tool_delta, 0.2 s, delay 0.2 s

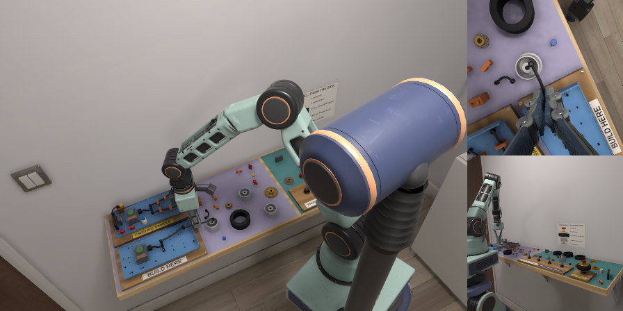R -227 923 645, 2 100 0, 18 0 -98, 4. Base. Camera 1005, -8 70 71, 99 11 0

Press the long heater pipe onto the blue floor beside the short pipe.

R427540516500498499496 B500500500
